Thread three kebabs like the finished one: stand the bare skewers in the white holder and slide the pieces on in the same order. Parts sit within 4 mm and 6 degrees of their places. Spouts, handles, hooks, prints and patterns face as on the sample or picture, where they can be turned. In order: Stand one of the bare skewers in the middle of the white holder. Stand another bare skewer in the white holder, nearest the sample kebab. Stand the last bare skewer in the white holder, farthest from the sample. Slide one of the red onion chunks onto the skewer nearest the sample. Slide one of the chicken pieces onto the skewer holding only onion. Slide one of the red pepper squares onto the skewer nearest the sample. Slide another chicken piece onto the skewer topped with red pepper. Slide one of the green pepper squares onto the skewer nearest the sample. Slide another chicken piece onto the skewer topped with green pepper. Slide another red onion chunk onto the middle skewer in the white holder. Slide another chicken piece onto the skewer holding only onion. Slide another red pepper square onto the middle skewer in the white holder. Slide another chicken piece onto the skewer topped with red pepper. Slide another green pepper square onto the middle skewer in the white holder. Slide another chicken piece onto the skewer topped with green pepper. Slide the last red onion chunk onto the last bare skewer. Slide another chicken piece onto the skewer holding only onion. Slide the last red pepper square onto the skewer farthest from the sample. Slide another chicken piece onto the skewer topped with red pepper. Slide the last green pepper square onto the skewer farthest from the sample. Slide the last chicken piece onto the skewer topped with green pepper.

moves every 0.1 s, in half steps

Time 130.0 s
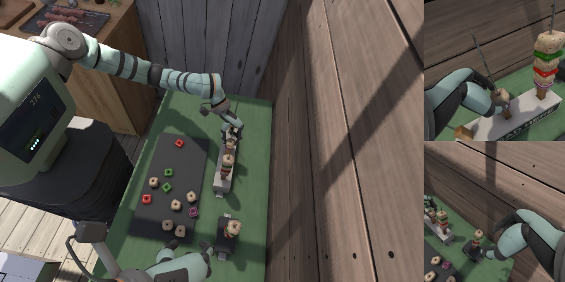C560 R494594255500591542600500501019t513517604i513562605m505536562e408577203 L523654339492589455402501519012t516478604i514444605m505463553e452645407

L497512499
L497510499
hold
hold
Lt498483495i501516495
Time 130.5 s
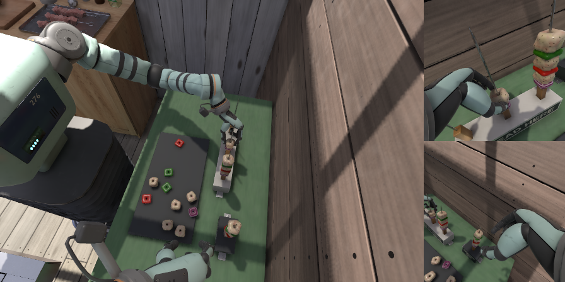C560 R494595254500591542600500501019t513517604i513562605m505536562e408577203 L523654338492589455402501519012t515478604i514444605m505463553e452645407

Lt497493499i499505500m500500501
Lt497510502i499490502m500501504
Lt498525501i500475500m500501507
Lt499529499i500473499m500500508
Li500480498
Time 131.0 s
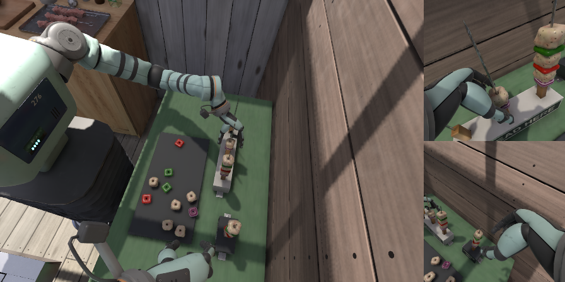C560 R495595255499591542600500501019t513517604i513562605m505536562e408577203 L523656338492589456402500519048t513502605i513418606m505464561e451646406

Lt500513497i500489497
Lm500500501
Li500497499
hold
L499494503t500494501i500503500
